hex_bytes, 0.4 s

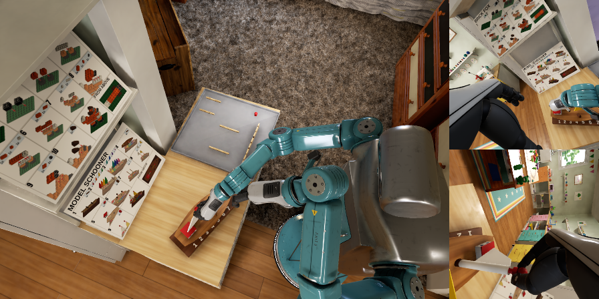R -103 1037 292, -59 78 22, -38 -3 -92, 2, tips 15 34 124, 16 59 126, 6 44 67. L 90 702 218, 0 100 0, 100 0 -7, 96, tips 15 12 123, 21 -106 124, 4 -106 125. Base. Camera 1273, 0 88 47, 100 0 0

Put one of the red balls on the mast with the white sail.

81480580E80D7E87F5FFF8008008008097EE7F7800800800800800800800800800000800800800800800800800800800800800800
